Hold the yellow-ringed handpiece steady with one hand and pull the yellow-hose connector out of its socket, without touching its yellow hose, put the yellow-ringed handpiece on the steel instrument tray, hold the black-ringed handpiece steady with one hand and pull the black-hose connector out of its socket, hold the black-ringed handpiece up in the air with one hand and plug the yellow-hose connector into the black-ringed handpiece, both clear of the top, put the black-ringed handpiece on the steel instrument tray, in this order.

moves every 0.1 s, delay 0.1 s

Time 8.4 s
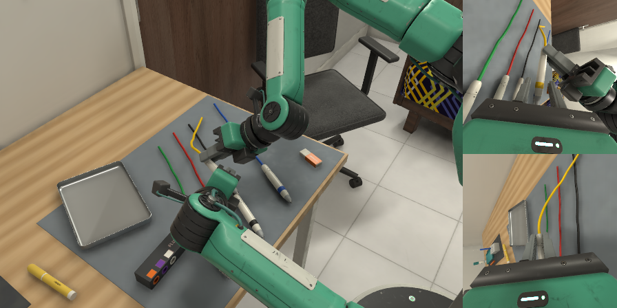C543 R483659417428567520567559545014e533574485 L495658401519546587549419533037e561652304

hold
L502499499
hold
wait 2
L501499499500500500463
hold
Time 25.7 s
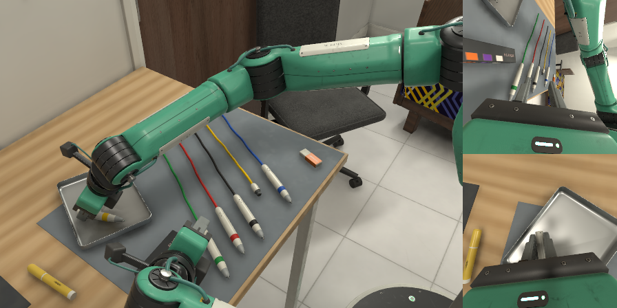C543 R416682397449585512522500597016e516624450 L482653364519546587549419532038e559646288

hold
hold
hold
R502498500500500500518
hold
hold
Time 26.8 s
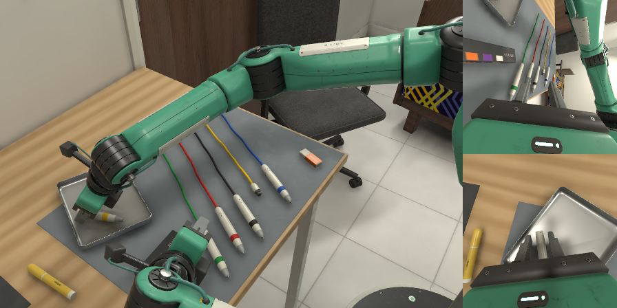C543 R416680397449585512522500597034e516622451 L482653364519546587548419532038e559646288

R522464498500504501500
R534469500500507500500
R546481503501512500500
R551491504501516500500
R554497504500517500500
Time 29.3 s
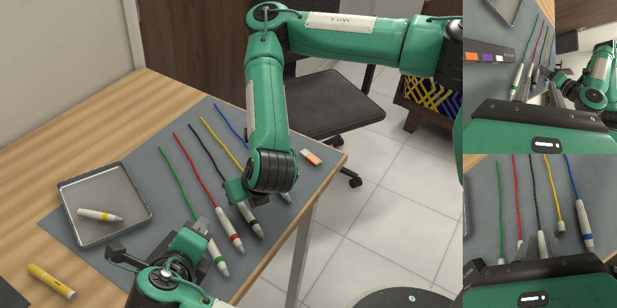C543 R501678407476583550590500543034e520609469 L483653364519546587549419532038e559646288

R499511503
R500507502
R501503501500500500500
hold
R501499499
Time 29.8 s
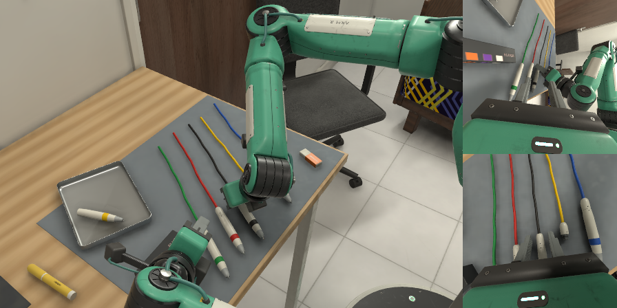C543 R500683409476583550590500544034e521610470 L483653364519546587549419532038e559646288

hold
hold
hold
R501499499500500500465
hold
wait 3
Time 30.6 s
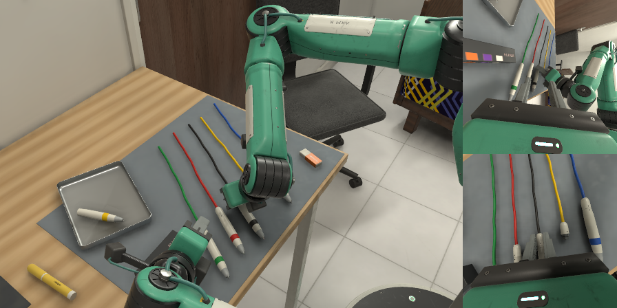C543 R500683409476583550590500544014e521610470 L483653364519546587549419532038e559646288

hold
R501494500
R501484500
R498474499499499503500
R494466497497499506500
R489469496494498510500
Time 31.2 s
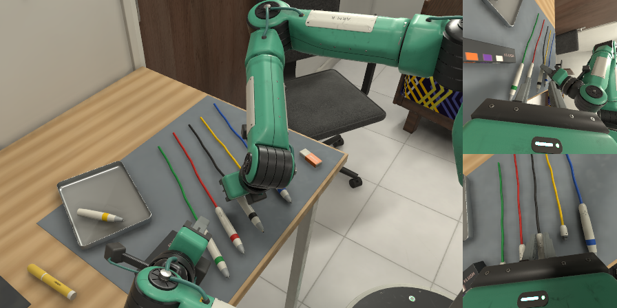C543 R499673408472583548589505544014e522606472 L483653364519546587549419532038e559646288

R484479495492497513500e505489510
R482488494492497514500
R481491494491496515500
R481491494491496515500
R482490494491496515500
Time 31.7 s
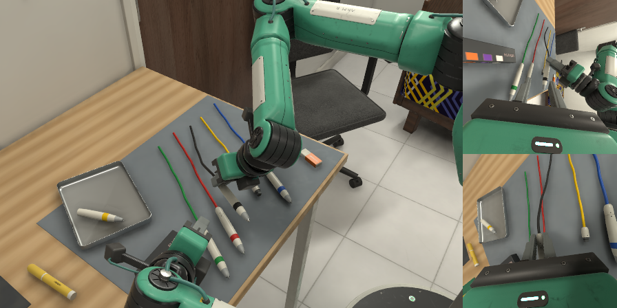C543 R489666406450579534582532547014e524603477 L482653364519546587548419532038e559646288

R483490494491496515500 L502499504501500499500
R482490494491497515500 L504501512503499496500
R483490494491497515500e506502509 L506503522505499493500
R484490495492497514500e506502509 L507504529507499490500
R487491496493497512500e505501507 L506503529507498490500
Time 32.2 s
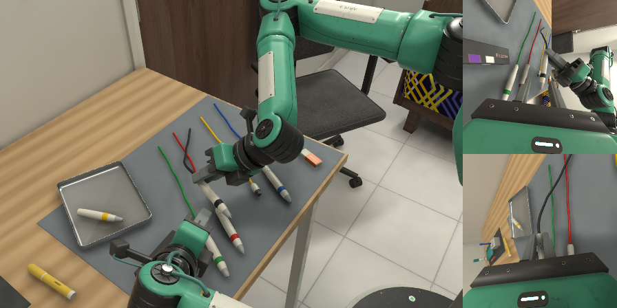C543 R478661403425565516564563543014e529605484 L484654373522537590539412527038e559648294

R492493497495498508500 L505503522505498492500
R496495497498499505500 L504501513503499496500
L503499504502500498500
L502499500
hold
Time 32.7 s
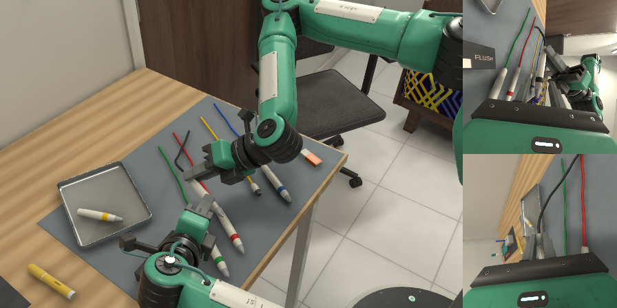C543 R475659402420559512558570541014e530605485 L485656380524530592531408522038e560649299

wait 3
R501499500
hold
hold
R501499499
hold
hold
L503501504
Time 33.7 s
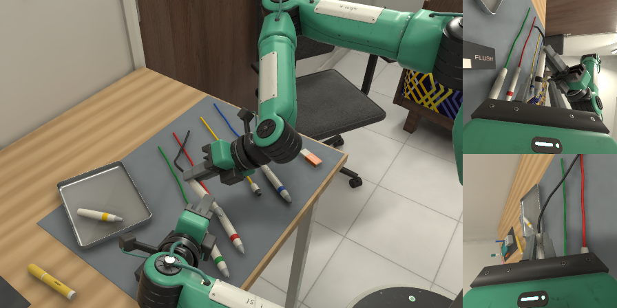C543 R475659402420559512558570541014e530605485 L485655380524530592531408522038e560649299

L504503509501500501500
L504504513
L504504513
L504503511500501500500
L504502509
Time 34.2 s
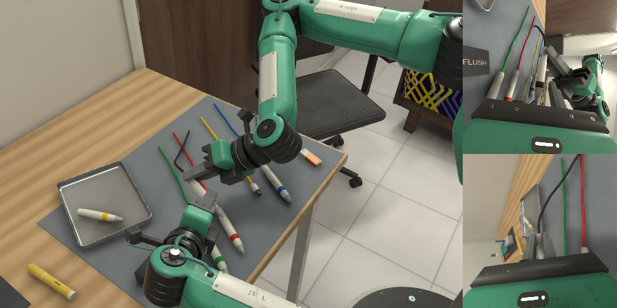C543 R475659402420559512558570541014e530605485 L487658387524529592532408521038e560650303

hold
hold
L502499499
hold
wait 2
L502498499500500500462
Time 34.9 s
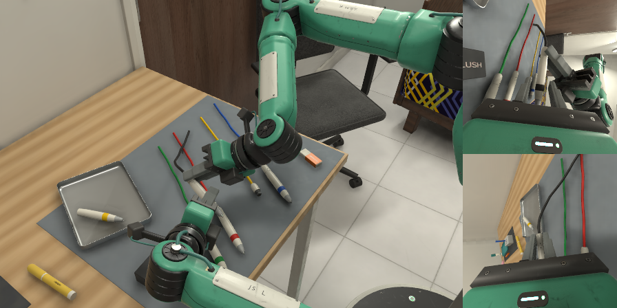C543 R475659402420559512558570541014e530605485 L487659388524529592532408521038e560650303

hold
hold
hold
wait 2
R499498503
R495498509
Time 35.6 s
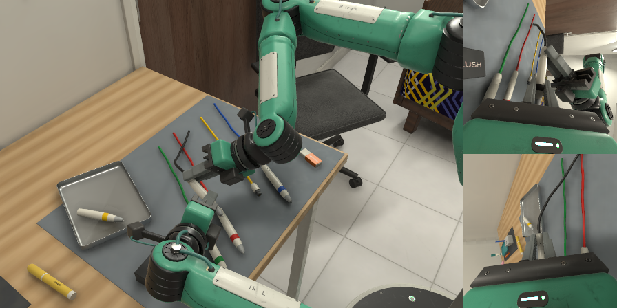C543 R475659402420559512558570541014e530605485 L487658388524529592532408521017e560650303

R491499515
R488499519 L502500497500500500500
R495501513502501497500 L500499492
R510503502504502493500 L497498486
R520505496507503489500 L495499480
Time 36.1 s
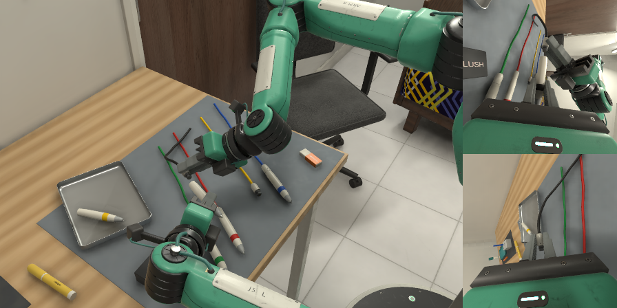C543 R473660408424563514562566542014e533604489 L486658385524529593532408521017e560650302

R525506494509503486500e486495482 L495499480
R527507493509503485500e485494481 L497498487
R528507493509504485500
R529507494509504485500 L501499499
R529507494509504484500
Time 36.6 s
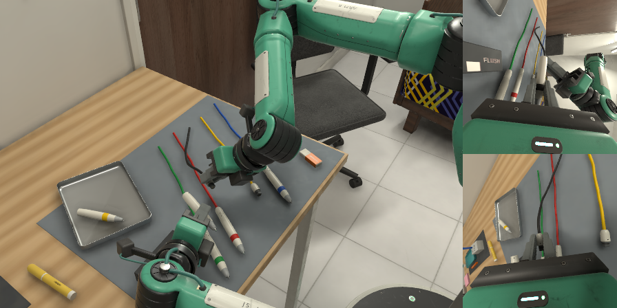C543 R487665405445577531580539547014e525603479 L484659380524529593532408521017e559649300

R528507493509504484500
R528506493509504485500
R528510493509504485500
R527517493509504486500e488506475
R520523494506503489500e490500478
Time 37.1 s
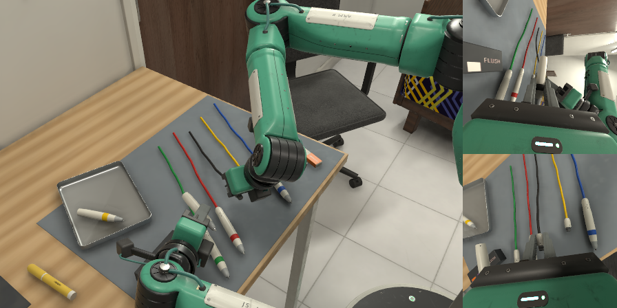C543 R502671401471583548590506544014e519605466 L484659380524529593532408521017e559649300

R510528497503501495500e494503486
R503526499e497507492
R501518500 L502498500
R501509500
hold
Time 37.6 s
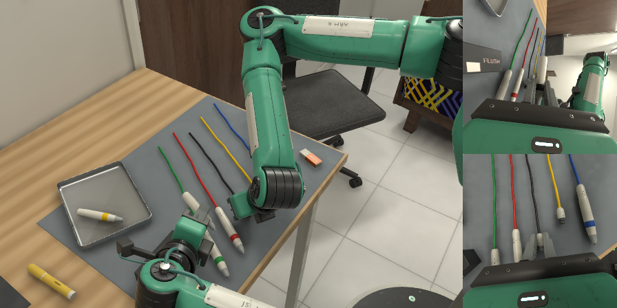C543 R504683401476583550590500543014e517608462 L484658380524529593532408521017e559649300

hold
hold
hold
R501499499500500500518
hold
hold
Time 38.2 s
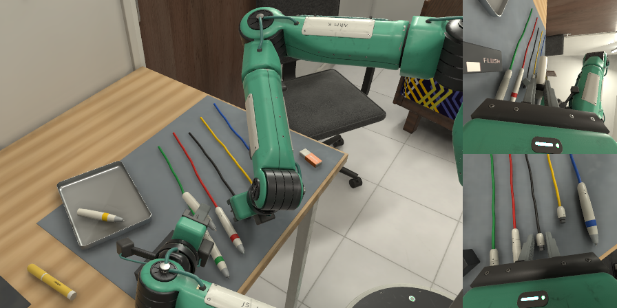C543 R504683401476583550590500543032e517608462 L484659380524529593532408521017e559649300

hold
R502497499
R503490497
R504482496
R508477503
R513477513500501499500
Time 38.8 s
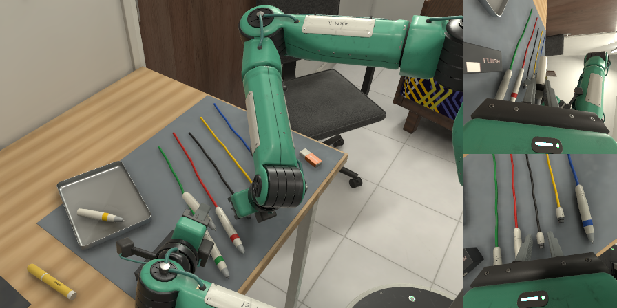C543 R505678400475583550590501543032e517605463 L484659380524529593532408521017e559649300

R514487526499502499500
R514500534499502499500
R511505529
R507503518500501500500
R504500507
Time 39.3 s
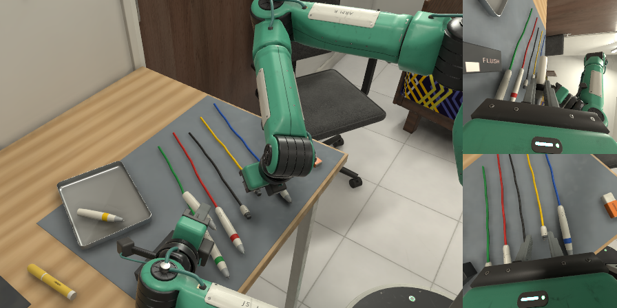C543 R511675414478584549591500541032e525604477 L484659380524529592532408521017e559649300

R502499501
hold
hold
R501504502e500499500
R500510504501500500500e500502500
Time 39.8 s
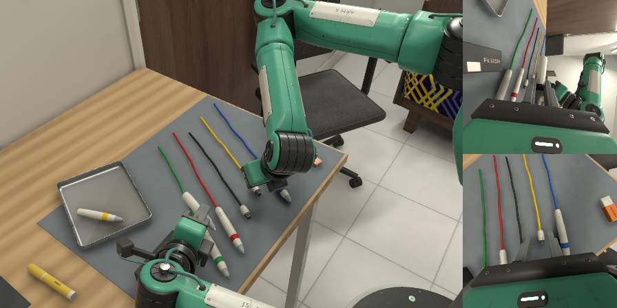C543 R512675415478584549591500541032e525604478 L484659380524529593532408521017e559649300

R499513504e500505500
R499513504e500504499
R499511503e501505501
R500507502e501505501
R501503501
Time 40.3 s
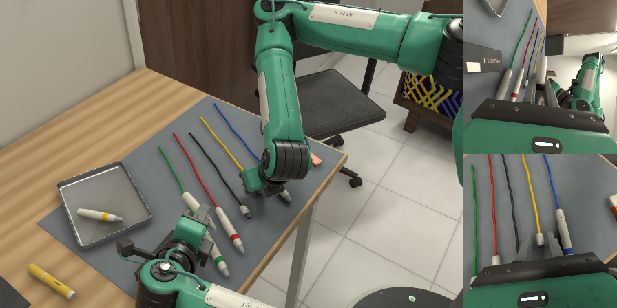C543 R511682418478584550591499541032e525606478 L484658380524529593532408521017e559649300

hold
hold
hold
R501499499500500501468
hold
hold
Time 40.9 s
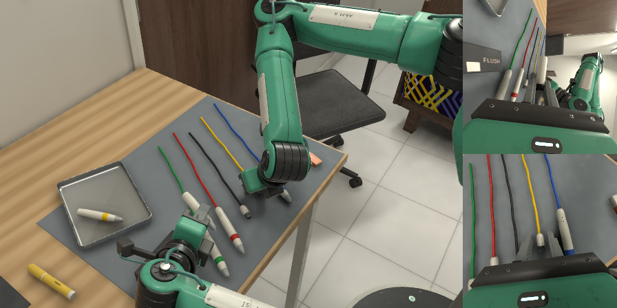C543 R511683418478584550591500541016e525607478 L484659380524529593532408521017e559649300

hold
R501494499
R502486499
R498477498500499501500
R490469496499498502500
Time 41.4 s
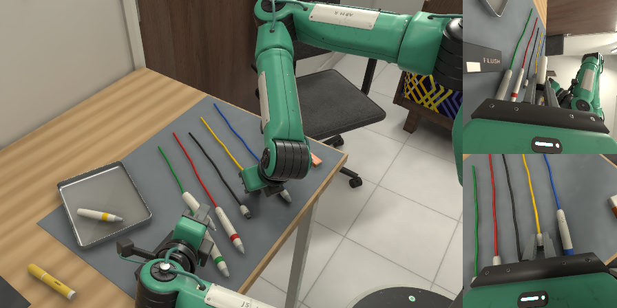C543 R511679418477584550591500541014e526604479 L484659380524529593532408521017e559649300

R478469491497497505500
R467476486496496508500e497487496
R459482482495495510500e495488492
R456485481494494511500
R456487481494494511500
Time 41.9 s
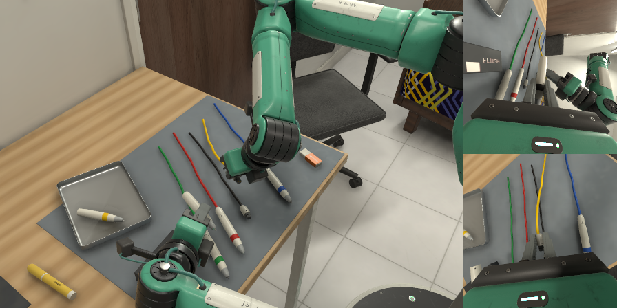C543 R493666411463583542587515547014e525598478 L484659380524529593532408521017e559649300

R455487481494494511500
R458487481494494511500e495497491
R462488481495494510500e495496492
R474490482496495508500
R491495484498497505500
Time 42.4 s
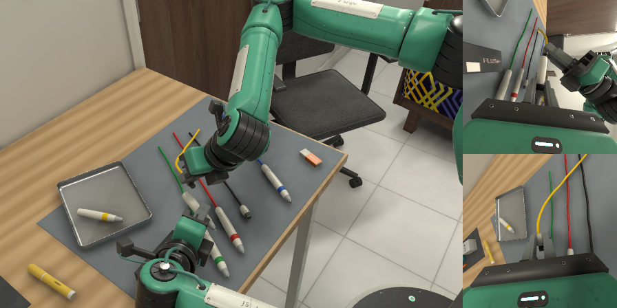C543 R470660401445578529577535553014e522596474 L484659380524529593532408521017e560648300

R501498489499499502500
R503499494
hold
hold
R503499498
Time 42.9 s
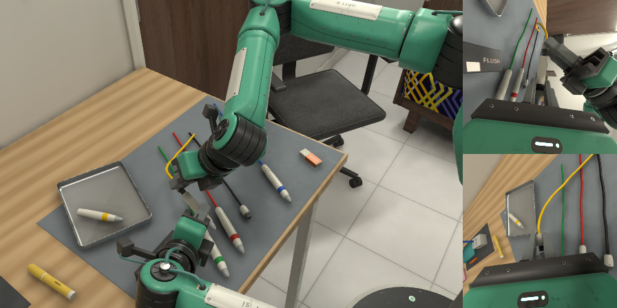C543 R469659397442577526575538554014e521597472 L484659380524529593532408521017e560648300

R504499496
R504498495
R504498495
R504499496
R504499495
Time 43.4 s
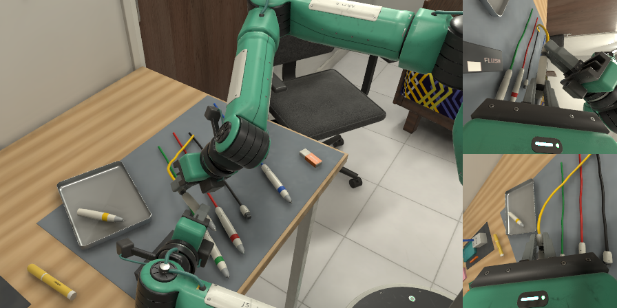C543 R470659396442577527575538554014e520597470 L484659379524529592531408521017e560648300

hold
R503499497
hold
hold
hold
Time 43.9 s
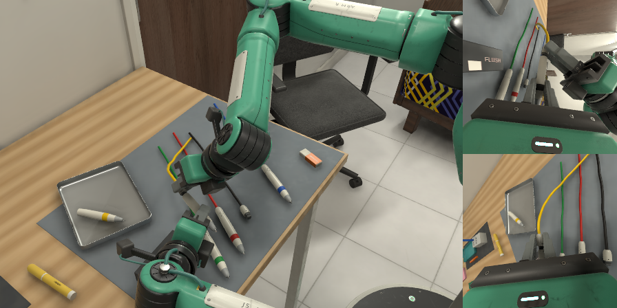C543 R471659395442577527575538554014e520597470 L484659379524530592532408521017e560648300

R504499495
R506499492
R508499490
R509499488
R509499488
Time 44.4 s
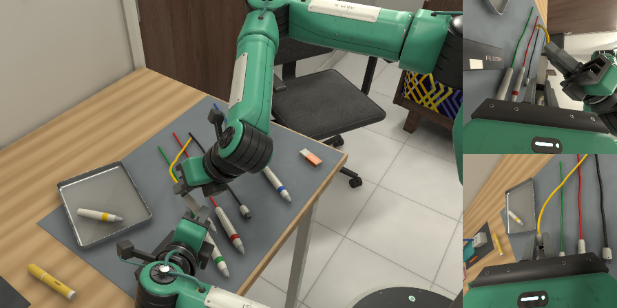C543 R471659394442576528576538553014e519598468 L485659378525530592532408521017e560648299

R510499487
R510498488
R509498489
hold
hold
R508499490495496497500
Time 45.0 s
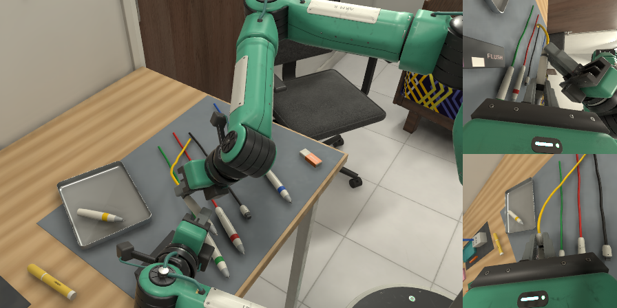C543 R472659393441576529576538553014e519598467 L485659378526530592532408521017e560648299

R508500490493495495500
R507500490492495494500
R507499490492495495500e503499507
R506499491495496497500
R507499491
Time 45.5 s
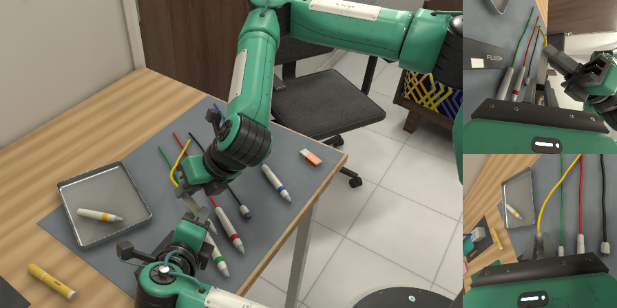C543 R472660392445581520575539553014e521598471 L484659378525530592531408522017e560648299

R507499491497498498500
hold
hold
R504498496
R501498500
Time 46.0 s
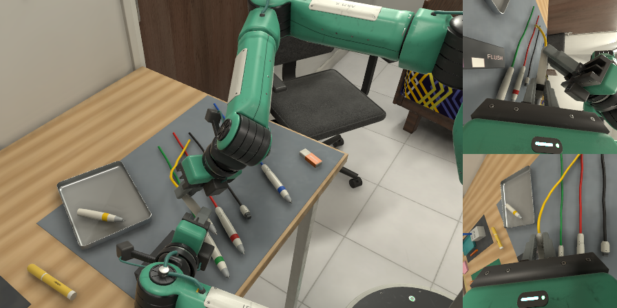C543 R472660392445582519576539553014e521598472 L484659378525530592531408522017e560648299

R499499503
R498499504
R498499503
R499499501
hold
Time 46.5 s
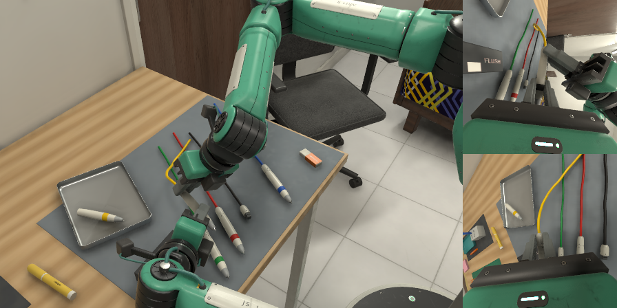C543 R471660394446583516575539554014e522598474 L484659380523530593531408522017e560648300

hold
L503498499501501501521
hold
hold
hold
L501498495
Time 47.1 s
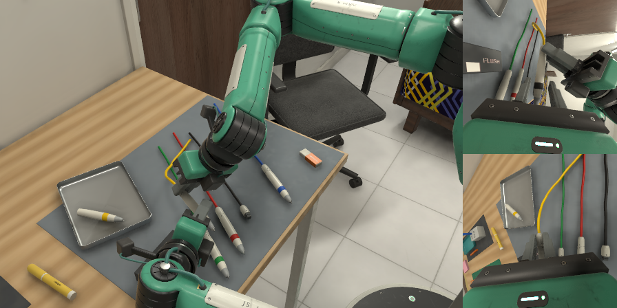C543 R471660394446583516575539553014e522598474 L484659380524529593532408521038e560648300

L499495489
R498496500501499500500 L497493480
R491493502502496499500 L495490471
R482489505504492498500 L494488467
R473484508505489497500 L493489468
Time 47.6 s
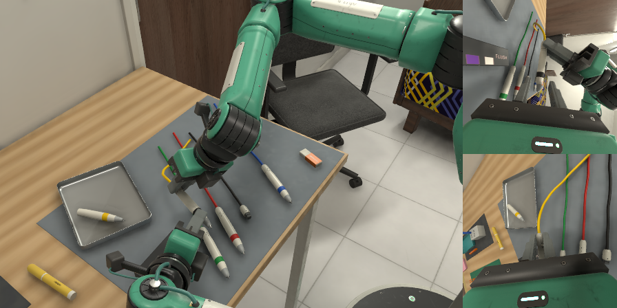C543 R466658395447583516572535560014e523596475 L481655368524529593532408521038e558645294

R467481510506488497500e500488499 L495490473
R464481511507487497500 L497492481
R462483511507485496500 L499495488
R461489511507485496500
R460497512507486497500
